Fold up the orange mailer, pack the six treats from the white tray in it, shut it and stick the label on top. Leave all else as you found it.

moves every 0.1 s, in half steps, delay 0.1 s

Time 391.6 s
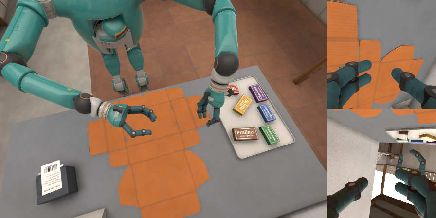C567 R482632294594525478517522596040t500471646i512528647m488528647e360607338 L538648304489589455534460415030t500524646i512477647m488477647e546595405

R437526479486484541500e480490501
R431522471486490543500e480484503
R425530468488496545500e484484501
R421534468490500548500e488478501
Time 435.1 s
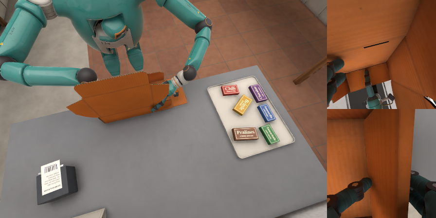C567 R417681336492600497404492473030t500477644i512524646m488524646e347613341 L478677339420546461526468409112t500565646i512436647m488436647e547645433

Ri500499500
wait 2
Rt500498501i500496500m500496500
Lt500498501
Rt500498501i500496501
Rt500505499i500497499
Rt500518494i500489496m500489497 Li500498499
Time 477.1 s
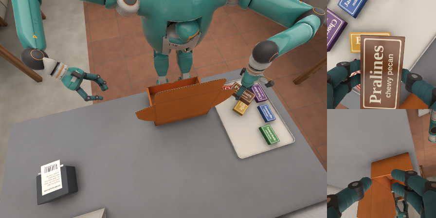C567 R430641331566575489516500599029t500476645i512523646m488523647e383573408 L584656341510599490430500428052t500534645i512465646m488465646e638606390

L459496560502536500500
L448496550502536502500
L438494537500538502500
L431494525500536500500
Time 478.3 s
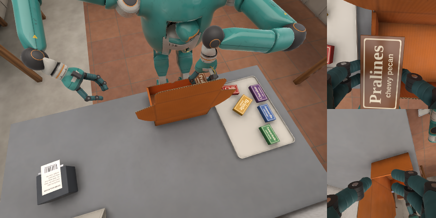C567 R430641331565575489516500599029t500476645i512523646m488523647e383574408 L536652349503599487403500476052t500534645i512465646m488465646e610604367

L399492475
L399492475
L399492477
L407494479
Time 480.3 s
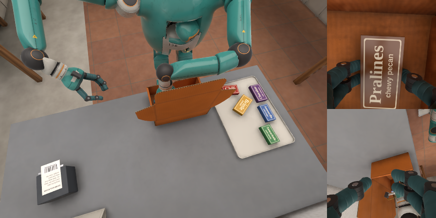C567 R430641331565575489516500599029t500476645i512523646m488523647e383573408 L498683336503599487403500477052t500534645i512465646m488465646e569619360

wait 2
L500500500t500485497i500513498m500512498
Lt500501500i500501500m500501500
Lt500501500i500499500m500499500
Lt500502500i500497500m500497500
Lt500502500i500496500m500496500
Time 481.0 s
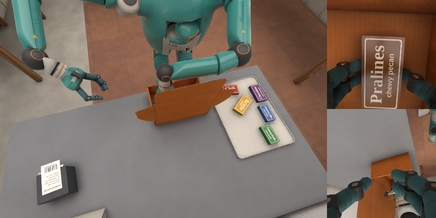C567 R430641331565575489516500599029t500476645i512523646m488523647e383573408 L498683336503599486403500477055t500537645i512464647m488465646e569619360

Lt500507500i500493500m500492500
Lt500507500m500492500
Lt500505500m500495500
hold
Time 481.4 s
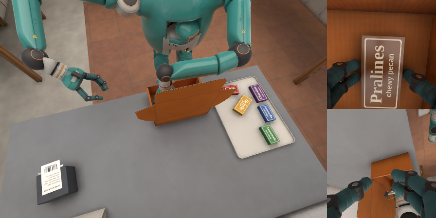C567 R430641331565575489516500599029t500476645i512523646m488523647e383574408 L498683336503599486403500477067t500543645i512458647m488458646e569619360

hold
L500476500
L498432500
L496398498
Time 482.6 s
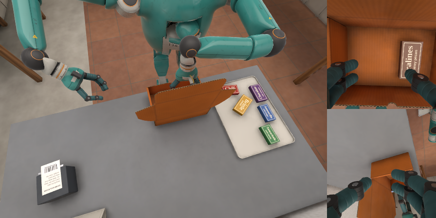C567 R430641331566575489516500599029t500476645i512523646m488523647e383574408 L522655342502599486403499477071t500544645i512457647m488456646e591604360

L603498523
L603498525
L603496525
L601498525502504498500t500504500i500496500m500497500
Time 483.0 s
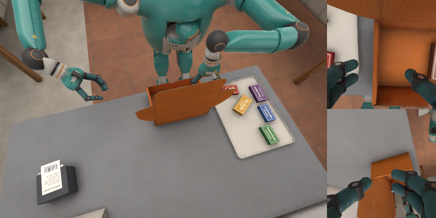C567 R430641331566575489516500599029t500476645i512523646m488523647e383574408 L545654347502599486403499477071t500544645i512457647m488456646e613604369

L593498521502510498500
L582502512500518498500
L572506505500528500500
L564508497502534500500
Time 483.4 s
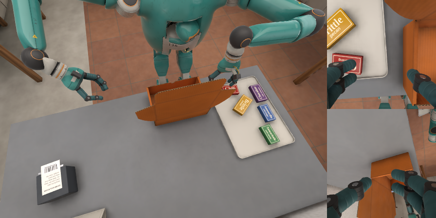C567 R430641331566575489516500599029t500476645i512523646m488523647e383573408 L564654351502599486401500487077t500548645i512453647m488454646e631603383

L561508489502536498500
L557508481500538498500
L553508475500538500500
L551506472500538500500
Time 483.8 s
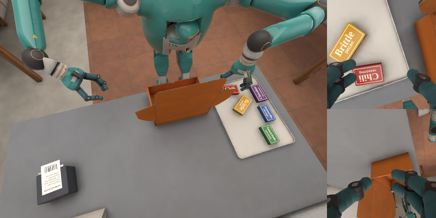C567 R430641331566575489516500599029t500476645i512523646m488523647e383573408 L577656348498599486401500516078t500548645i512453647m488454646e641602394

L553506473500538500500
L555508473500538500500
L555508473500538500500
L553508475500538500500
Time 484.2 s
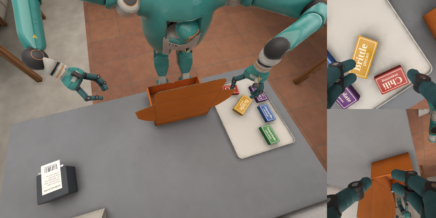C567 R430641331566575489516500599029t500476645i512523646m488523647e383573408 L589658342494599488410500543078t500548645i512453647m488454646e645601401

L553508475500538500500
L541506480500530500500
L518502491
L504500498
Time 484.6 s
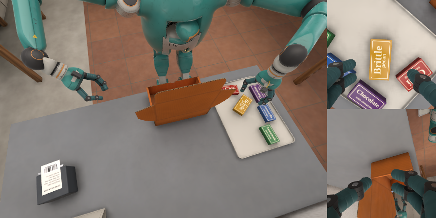C567 R430641331565575489516500599029t500476645i512523646m488523647e383573408 L599659337491599490422500563078t500548645i512453647m488454646e647601404

hold
hold
L498542500t500497500i500502500m500502500
L498582500500502500500t500489500i500507500m500508500
L498592500t500497500i500502500m500503500
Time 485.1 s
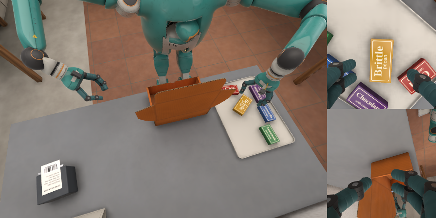C567 R430641331565575489516500599029t500476645i512523646m488523647e383573408 L599665337491599490423500563075t500547645i512454647m488455646e647603404

L500580500t500489500i500509500m500509500e496526496
L500564500t500502500i500499500m500499500e496522498
L500546500t500503500i500499500
L500524500
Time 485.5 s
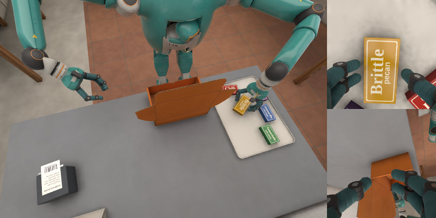C567 R430641331566575489516500599029t500476645i512523646m488523647e383573408 L599681337491599490423500564063t500540645i512459647m488460646e646610403

hold
Lm500498501
L500502500t500496500i500504500m500504501
Lt500488500i500512500m500512500
Lt500488500i500512500m500512500
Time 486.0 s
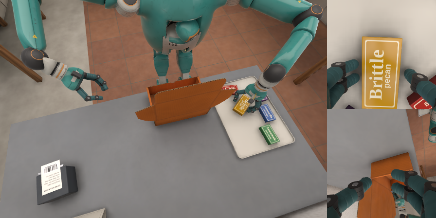C567 R430641331566575489516500599029t500476645i512523646m488523647e383573408 L599683337491599489423500564067t500543645i512458647m488459646e645611403

Lt500497500i500502500m500503500
Lt500487497i500509498m500509499
Lt500475492i500519495m500518496
Lt500469489i500526493m500525494
hold
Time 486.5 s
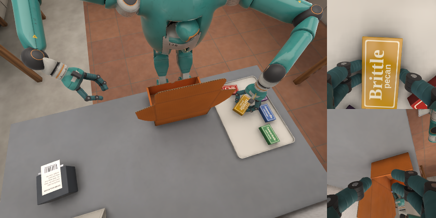C567 R430641331566575489516500599029t500476645i512523646m488523647e383573408 L599683337492599489423500564050t500533645i512466646m488466646e646611403

Lt500470489i500527492m500527493
Lt500470490i500527493m500526494
Lt500471490i500526493m500525494
L500494500
L504454498
L506412496500498500500
L490410506500488500500t500472491i500525494m500524494
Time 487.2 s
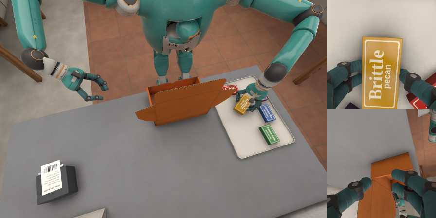C567 R430641331565575489516500599029t500476645i512523646m488523647e383573408 L599679337491599489423500564049t500532644i512466646m488467646e646609404

L467434516500478500500
L451460524500470500500
L443478527500464500500
L443482527500462500500i500524494m500523494
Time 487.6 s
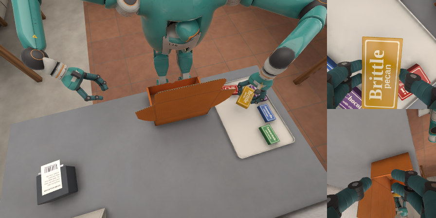C567 R430641331566575489516500599029t500476645i512523646m488523647e383573408 L593664340493599488414500552049t500532645i512466646m488467646e646603403

L447478525500462500500
L449474526500462500500
L447476527500462500500e480492467
L447476525500462500500e476490463
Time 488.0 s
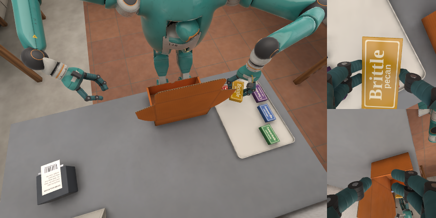C567 R430641331565575489516500599029t500476645i512523646m488523647e383573408 L581659346497599486403501525049t500532645i512466646m488467646e643603398

L447478523500462502500
L443482517500462502500
L437488509502462500500
L428492499502468500500
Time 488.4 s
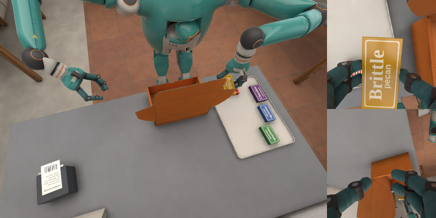C567 R430641331565575489516500599029t500476645i512523646m488523647e383573408 L569655351500599485400500496049t500532645i512466646m488467646e637602389

L418496490500476500500
L409498482500486500500
L401498477500494500500
L397496475
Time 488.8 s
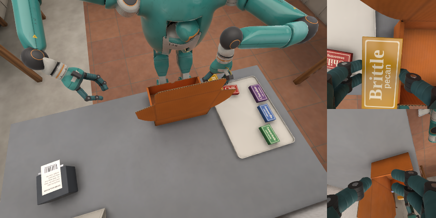C567 R430641331565575489516500599029t500476645i512523646m488523647e383573408 L552654349503599487402500478049t500532645i512466646m488467646e622605374

L395494475
L401506477
L413526482
L452562490
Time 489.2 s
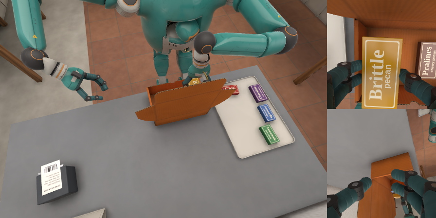C567 R430641331565575489516500599029t500476645i512523646m488523647e383573408 L529654343504599487403501477049t500532645i512466646m488467646e600605363

L492594498
L508608502
L504600502
L500574500
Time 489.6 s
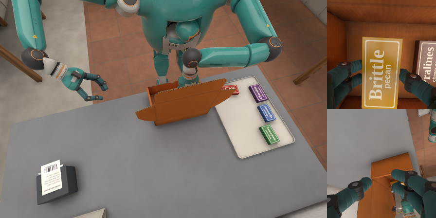C567 R430641331565575489516500599029t500476645i512523646m488523647e383573408 L524672342504599487403501477049t500532645i512466646m488467646e595615363

L500546500
L502522500
hold
L500500500
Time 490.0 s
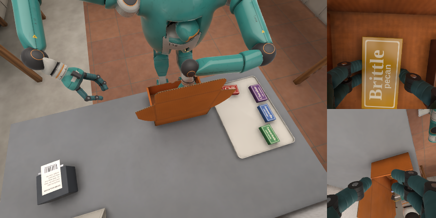C567 R430641331565575489516500599029t500476645i512523646m488523647e383573408 L524683342503599487403500477049t500532645i512466646m488467646e595622364

hold
Lt500479494i500518496m500518496
Lt500493499i500506499m500506499
Lt500501500i500499500m500499500
Lt500502500i500498500m500498500
Lt500502500i500497500m500497500
Lt500503500i500496500m500496500
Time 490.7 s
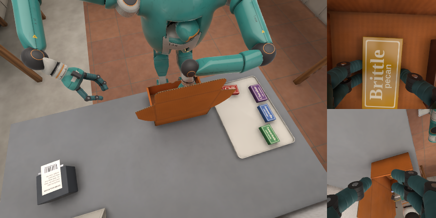C567 R430641331566575489516500599029t500476645i512523646m488523647e383573408 L524683342503599487403500477054t500535645i512464647m488465646e595622364

Lt500508500i500493500m500492500
Li500495500
Lm500494500
hold
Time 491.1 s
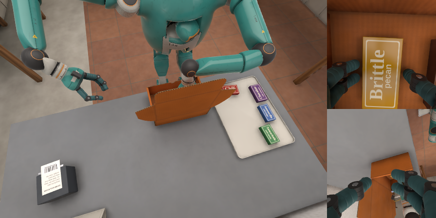C567 R430641331566575489516500599029t500476645i512523646m488523647e383573408 L524683342503599487403500477067t500542645i512459647m488458646e595622364

L500492500m500499500
L500456500
L496416500m500502500
L490394498
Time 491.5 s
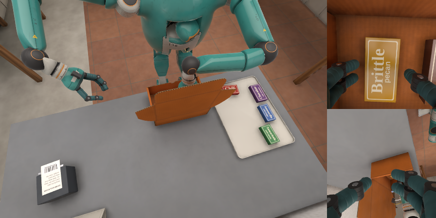C567 R430641331566575489516500599029t500476645i512523646m488523647e383573408 L524677342503599486403500477069t500543645i512458647m488456646e595620363

L492394498
L522412505
L557436513
L587472518
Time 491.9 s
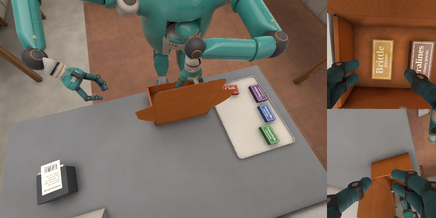C567 R429641331566575489516500599029t500476645i512523646m488523647e383573408 L526656343503599486403500477068t500543645i512458647m488458646e596608362

L603500523
L605506525
L601498525t500501500i500498500m500498500e595486559
L601496525
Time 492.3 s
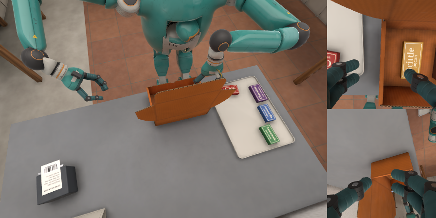C567 R430641331566575489516500599029t500476645i512523646m488523647e383573408 L548654348503599486403500477068t500543645i512458647m488458646e616606371

L601498521
L604504505502498500500
L603508487
L598510469500498500500
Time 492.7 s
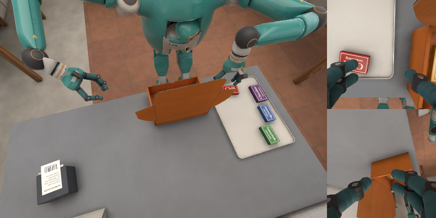C567 R430641331566575489516500599029t500476645i512523646m488523647e383573408 L571654351503599487403500476070t500544645i512457647m488456646e635603387

L592508456
L592506452500498498500
L594506454
L594508458500498500500
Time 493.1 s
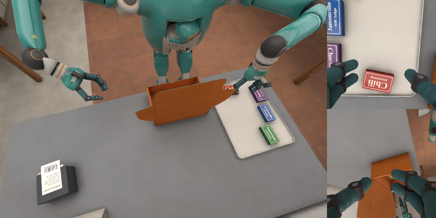C567 R430641331566575489516500599029t500476645i512523646m488523647e383573408 L591656341503599487403500475070t500544645i512457647m488456646e644601399

L594508458
L594508458
L592508456498498498500e504494508
L592508458
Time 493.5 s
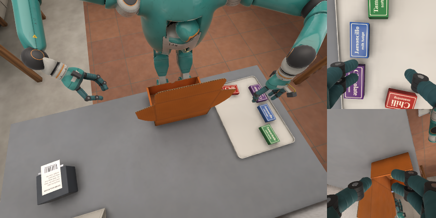C567 R430641331566575489516500599029t500476645i512523646m488523647e383573408 L612658332503599487403500475070t500544645i512457647m488456646e647601405

L588506462500498500500
L553504477500498500500
L516502491
hold
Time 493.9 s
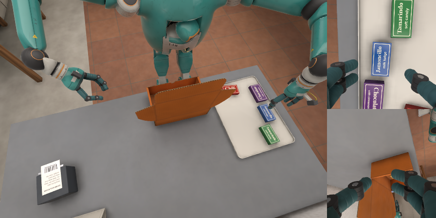C567 R430641331565575489516500599029t500476645i512523646m488523647e383573408 L627659325503599487404499473070t500544645i512457647m488456646e647601405

hold
L500542500500504500500t500496500i500504500m500504500
L500582500500506500500t500494500m500505500
L498592500500506500500t500497500i500503500m500503500
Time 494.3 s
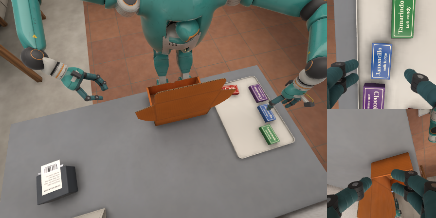C567 R430641331566575489516500599029t500476645i512523646m488523647e383573408 L627665325503599487403500475067t500542645i512458647m488458646e647602404

L498578498t500493500i500505500m500505500
L498564500t500501500i500501500m500501500
L500546502
L500524500
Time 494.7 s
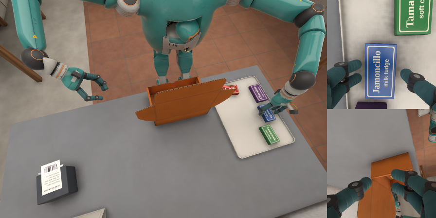C567 R430641331565575489516500599029t500476645i512523646m488523647e383573408 L627681325503599487403500477059t500538645i512462647m488462646e646610403

Li500499500
Lm500499501
Lt500496501i500504500m500504501
Lt500488500i500512500m500512500
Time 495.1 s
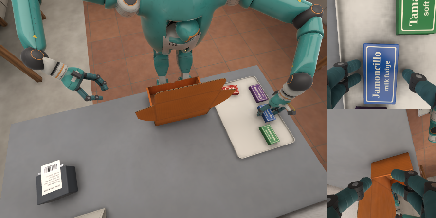C567 R430641331565575489516500599029t500476645i512523646m488523647e383573408 L627683325503599487403500477062t500540645i512461647m488461646e646611403

Lt500488500i500512500m500512500
L500502500t500497500i500502500m500507500
Lt500492498i500506498m500505499
Lt500479494i500516496m500513497
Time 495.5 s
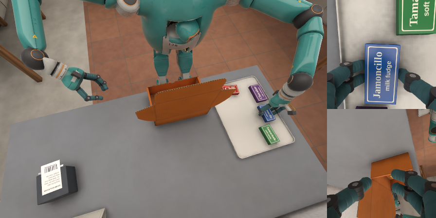C567 R430641331566575489516500599029t500476645i512523646m488523647e383573408 L627683325504599487403500477046t500532646i512469647m488469646e646611403

Lt500469488i500525493m500522494
Lt500470488i500525493m500523494
Lt500469488i500527492m500525493
Lt500470488
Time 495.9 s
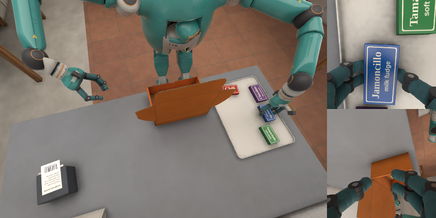C567 R430641331566575489516500599029t500476645i512523646m488523647e383573408 L627683325503599487403500477042t500528645i512470646m488470646e646611403

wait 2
L504454498
L504410498
L480406507
L447432525t500471489i500526492m500523493
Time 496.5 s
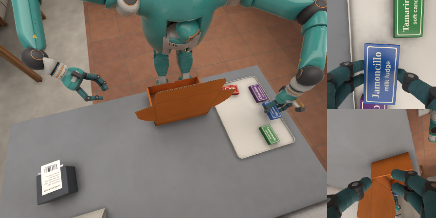C567 R430641331566575489516500599029t500476645i512523646m488523647e383573408 L627671325503599486403500477041t500529645i512470646m488470646e646607404

L420460536
L406482542e498488496
L402488541e495492488
L406482542
